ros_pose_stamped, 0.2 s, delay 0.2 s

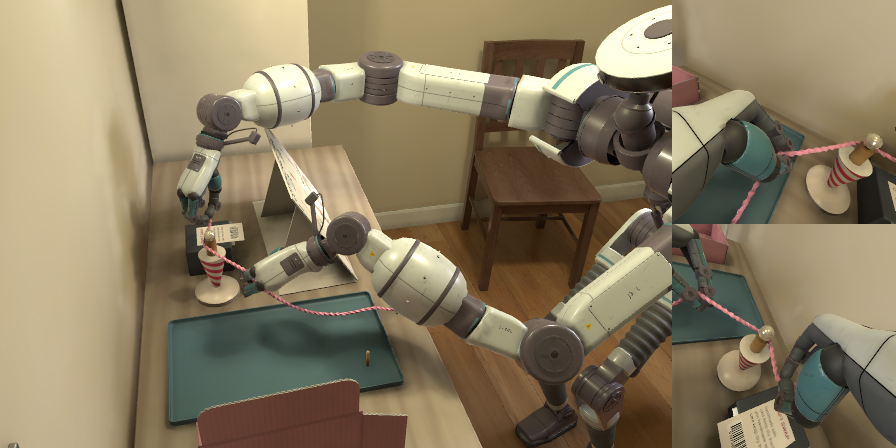R 942 -482 936, -2 -1 -100, 88 47 -3, 0, tips 24 47 134, 28 66 136, 9 55 81. L 922 -271 899, 27 -67 -69, -93 -38 0, 0, tips 21 -51 153, 33 -62 155, 9 -62 155. Base. Camera 1269 715 1759, -40 -71 -57, -87 49 0
right_pose: {position: {x: 0.9417, y: -0.4824, z: 0.9358}, orientation: {x: -0.515, y: -0.857, z: 0.011, w: 0.006}}
right_gripper: {position: 0.0000}
right_thumb: {thumb_x: 0.0243, thumb_y: 0.0468, thumb_z: 0.1340}
right_index: {index_x: 0.0280, index_y: 0.0656, index_z: 0.1358}
right_middle: {middle_x: 0.0085, middle_y: 0.0548, middle_z: 0.0810}
left_pose: {position: {x: 0.9220, y: -0.2706, z: 0.8987}, orientation: {x: 0.761, y: -0.513, z: 0.329, w: 0.222}}
left_gripper: {position: 0.0000}
left_thumb: {thumb_x: 0.0214, thumb_y: -0.0512, thumb_z: 0.1528}
left_index: {index_x: 0.0332, index_y: -0.0622, index_z: 0.1546}
left_middle: {middle_x: 0.0086, middle_y: -0.0616, middle_z: 0.1545}
base: {forward: 0.0000, left: 0.0000, turn_left: 0.000}

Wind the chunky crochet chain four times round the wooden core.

right_pose: {position: {x: 0.8822, y: -0.4113, z: 0.9368}, orientation: {x: -0.514, y: -0.858, z: 0.010, w: 0.010}}
right_thumb: {thumb_x: 0.0250, thumb_y: 0.0520, thumb_z: 0.1315}
right_index: {index_x: 0.0286, index_y: 0.0610, index_z: 0.1340}
right_middle: {middle_x: 0.0085, middle_y: 0.0543, middle_z: 0.0817}
left_pose: {position: {x: 0.9230, y: -0.2692, z: 0.9004}, orientation: {x: 0.762, y: -0.512, z: 0.329, w: 0.222}}
left_thumb: {thumb_x: 0.0226, thumb_y: -0.0592, thumb_z: 0.1500}
left_index: {index_x: 0.0319, index_y: -0.0577, index_z: 0.1529}
left_middle: {middle_x: 0.0082, middle_y: -0.0576, middle_z: 0.1525}
base: {forward: 0.0001, left: 0.0000, turn_left: 0.000}
